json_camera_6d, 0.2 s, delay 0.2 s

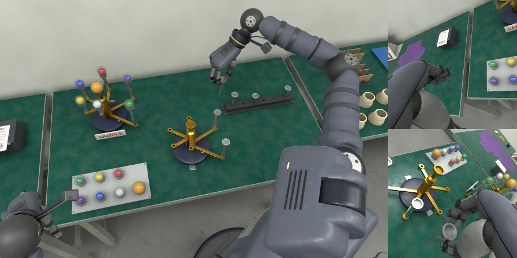R 102 -179 1012, 0 53 85, -84 46 -29, 20, tips 15 28 124, 24 62 126, 6 62 125, -10 43 56, -22 41 51. L -359 212 686, -1 53 85, 67 63 -39, 96, tips 15 12 123, 21 -106 124, 4 -106 125, -13 -107 122, -28 -104 102. Base. Camera 1008, 1 -53 -85
{"right": {"position": [0.102, -0.179, 1.012], "rotation": [0.542, 0.712, -0.446, -0.841, 0.458, -0.289], "gripper": 0.020, "thumb": [0.015, 0.028, 0.124], "index": [0.024, 0.062, 0.126], "middle": [0.006, 0.062, 0.125], "ring": [-0.010, 0.043, 0.056], "little": [-0.022, 0.041, 0.051]}, "left": {"position": [-0.359, 0.212, 0.686], "rotation": [0.742, -0.565, 0.361, 0.671, 0.630, -0.391], "gripper": 0.096, "thumb": [0.015, 0.012, 0.123], "index": [0.021, -0.106, 0.124], "middle": [0.004, -0.106, 0.125], "ring": [-0.013, -0.107, 0.122], "little": [-0.028, -0.104, 0.102]}, "base": [0.000, 0.000, 0.000]}

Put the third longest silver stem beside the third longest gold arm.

{"right": {"position": [0.002, -0.130, 1.018], "rotation": [0.654, 0.643, -0.399, -0.756, 0.550, -0.355], "gripper": 0.005, "thumb": [0.018, 0.047, 0.118], "index": [0.022, 0.050, 0.122], "middle": [0.006, 0.054, 0.122], "ring": [-0.011, 0.043, 0.056], "little": [-0.022, 0.041, 0.051]}, "left": {"position": [-0.359, 0.212, 0.686], "rotation": [0.742, -0.566, 0.360, 0.671, 0.630, -0.392], "gripper": 0.096, "thumb": [0.015, 0.012, 0.123], "index": [0.021, -0.106, 0.124], "middle": [0.004, -0.106, 0.125], "ring": [-0.013, -0.107, 0.122], "little": [-0.028, -0.104, 0.102]}, "base": [0.000, 0.000, 0.000]}
